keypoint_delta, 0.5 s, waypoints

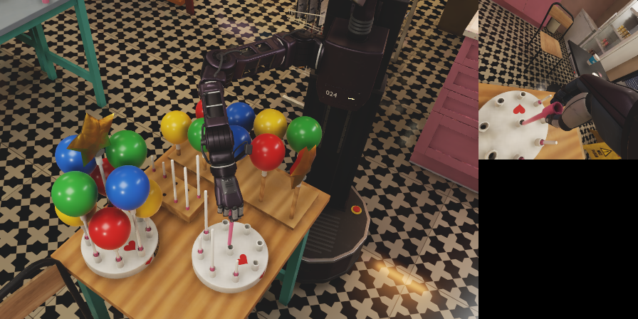R 25 982 711, -3 100 1, 33 2 -94, 14, tips 14 24 105, 20 52 105, 6 49 105, -8 35 50, -18 34 45. Base. Camera 1204, 3 74 67, 100 -4 0

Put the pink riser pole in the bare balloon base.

R503505499505501487496501512t500507499i500498499m500495498r500500501l500500500
